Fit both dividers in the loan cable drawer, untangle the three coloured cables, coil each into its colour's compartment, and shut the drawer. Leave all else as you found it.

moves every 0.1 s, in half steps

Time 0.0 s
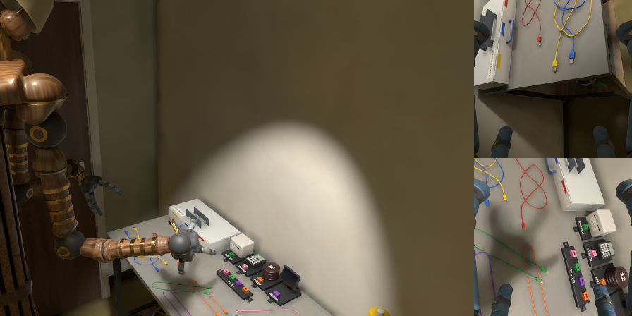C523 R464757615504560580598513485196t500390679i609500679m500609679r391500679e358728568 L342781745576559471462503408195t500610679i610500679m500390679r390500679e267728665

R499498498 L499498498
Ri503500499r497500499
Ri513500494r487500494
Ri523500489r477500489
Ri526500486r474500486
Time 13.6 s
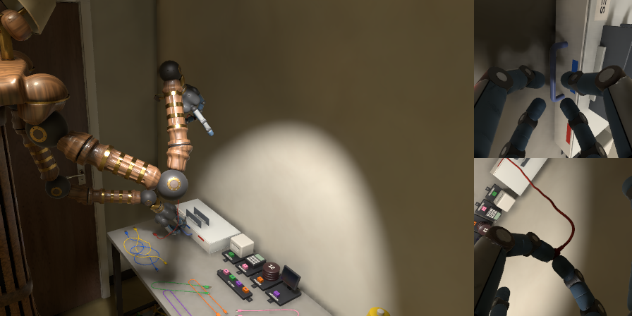C523 R463625662527578556571444542004t500489663i616500677m500512663r384500677e451661568 L440801723549579537503457590036t500528679i528500679m500472679r472500679e306724673

R498374507e545376505
R499374506e535380505
R504376502502500499500e525382503
R508376497e516382498
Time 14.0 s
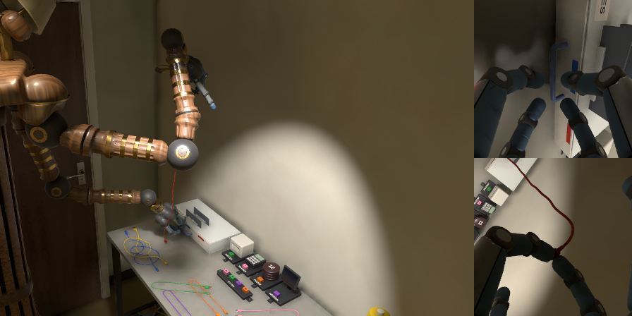C523 R464598663527578556571445543004t500489663i616500677m500512663r384500677e459632569 L440801723549579537503457590036t500528679i528500679m500472679r472500679e306725673

R512376493500500497500e509386495 Le509494498
R518384488e502390480
R525394480501502494500e497404480
R530400476499502493500e491406469
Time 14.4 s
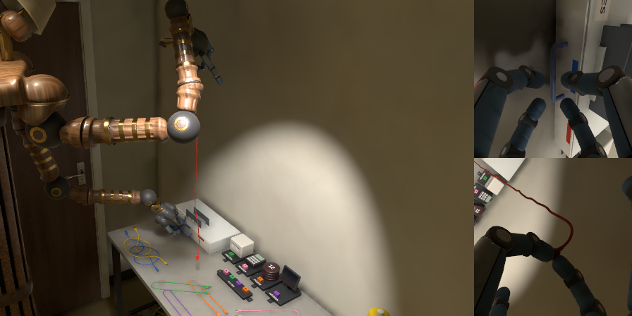C523 R470572660529578555570443543004t500489663i616500677m500512663r384500677e460607566 L440801723549579537503457590036t500528679i528500679m500472679r472500679e306725672

R528414478498502494500e483400447
R522434480e479412438
R513452484500502497500e479434451
R505472493e486462473
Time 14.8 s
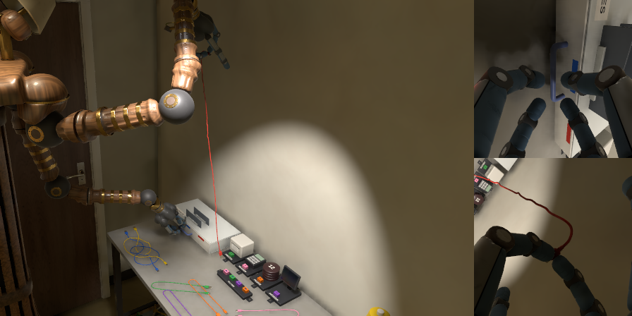C523 R475559655531578554570443543004t500489663i616500677m500512663r384500677e456587555 L440801723549579537503456590036t500528679i528500679m500472679r472500679e306724672

hold
R497498502
R497500502502500499500
hold
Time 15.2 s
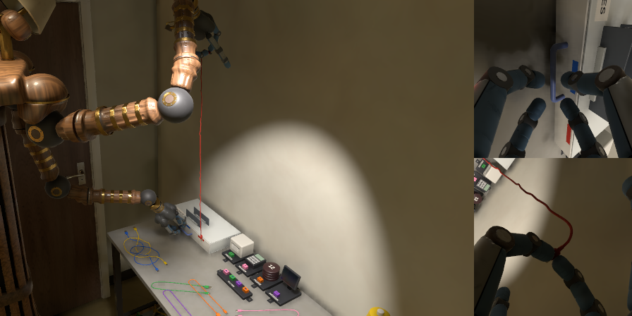C523 R476559656531578554569442543004t500489663i616500677m500512663r384500677e455585553 L440802723549579537503457590036t500528679i528500679m500472679r472500679e306724672

hold
hold
hold
hold
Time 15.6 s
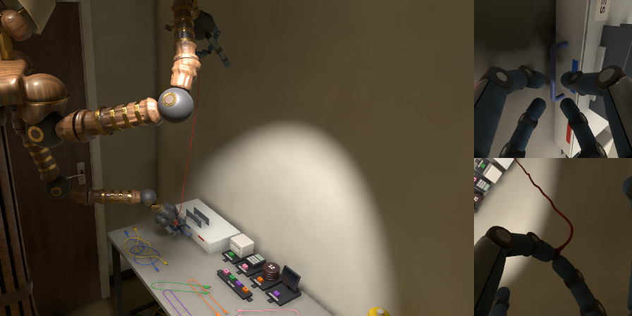C523 R476559655532578555569442543004t500489663i616500677m500512663r384500677e455585553 L440801723549579537503457590036t500528679i528500679m500472679r472500679e306724672

hold
hold
hold
hold
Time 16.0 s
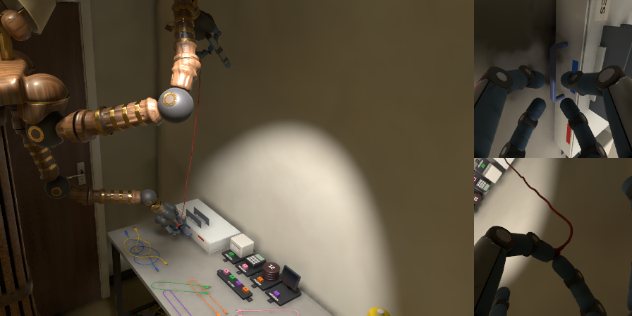C523 R476559656532578554569442543004t500489663i616500677m500512663r384500677e455585553 L440801723549579537503457590036t500528679i528500679m500472679r472500679e306724672

hold
hold
L505510506
L512520511
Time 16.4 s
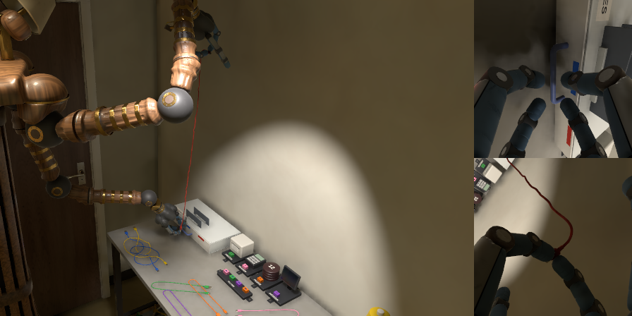C523 R475559656532578555569442543004t500489663i616500677m500512663r384500677e455585553 L441803724549579537503456590036t500528679i528500679m500472679r472500679e307724673

L516526513
L517530515
L516526513
L509520508
